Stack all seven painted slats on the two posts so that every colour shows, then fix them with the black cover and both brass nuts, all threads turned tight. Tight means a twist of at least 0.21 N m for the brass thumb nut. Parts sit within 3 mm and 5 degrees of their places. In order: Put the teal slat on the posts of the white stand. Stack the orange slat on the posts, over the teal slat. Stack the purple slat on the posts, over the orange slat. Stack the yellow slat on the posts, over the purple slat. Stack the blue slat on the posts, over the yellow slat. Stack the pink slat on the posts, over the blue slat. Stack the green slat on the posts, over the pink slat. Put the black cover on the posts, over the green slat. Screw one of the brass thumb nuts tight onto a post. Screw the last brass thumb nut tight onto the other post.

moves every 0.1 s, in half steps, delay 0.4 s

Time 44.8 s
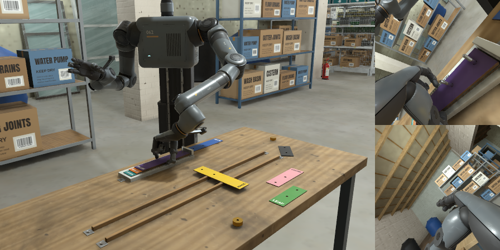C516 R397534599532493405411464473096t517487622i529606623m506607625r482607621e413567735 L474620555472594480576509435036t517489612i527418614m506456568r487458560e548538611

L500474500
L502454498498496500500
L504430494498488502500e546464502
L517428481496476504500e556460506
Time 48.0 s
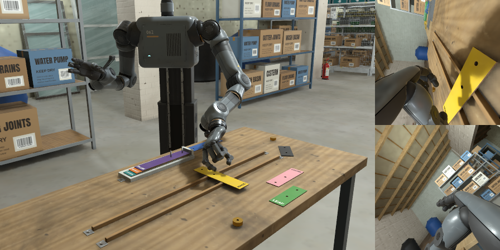C516 R398534599532493405411464473096t517487622i529606623m506607625r482607621e413567735 L528611518545573449568509573036t517489613i527418615m506456574r487460567e558562640

L500522500
L500512500
L498508500
hold
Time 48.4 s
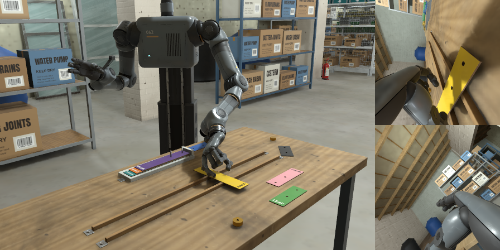C516 R397534599532493405411464473096t517487622i529606623m506607625r482607621e413567735 L528618519545573449568509572036t517489613i527418615m506456574r487460567e555564640

hold
hold
Lt500495494i500506494
Lt500489494i499511494
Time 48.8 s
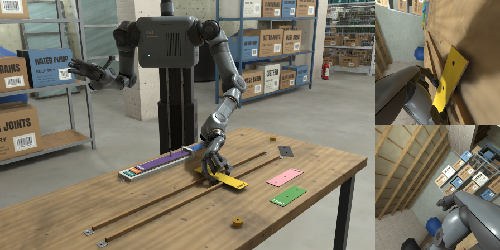C516 R397534599532493405411464473096t517487622i529606623m506607625r482607621e413567735 L527621519545573448569509572036t517489613i527418615m506456574r487460567e552565640

Lt500489496i499511496
Lt500500501i500499500
Lt501498501i500501500m500500498r500500498
Li500502499m500500497r500500497
Lt501497498i500503498m500500497
